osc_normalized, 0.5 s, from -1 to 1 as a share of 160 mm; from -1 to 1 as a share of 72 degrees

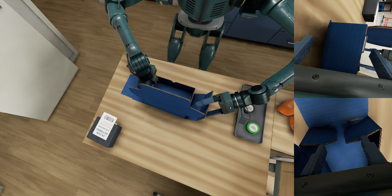R 549 -136 941, -2 14 -99, -100 4 2, 67. L 594 124 947, 42 -78 -47, -3 -52 85, 110. Base. Camera 795 -3 1583, -27 -20 -94, -32 94 -11

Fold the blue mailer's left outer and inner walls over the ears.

[-0.004, -0.053, 0.007, 0.000, 0.000, 0.000, -0.22, -0.016, -0.269, 0.131, -0.213, 0.016, -0.001, -0.97, 0.000, 0.000, 0.000]
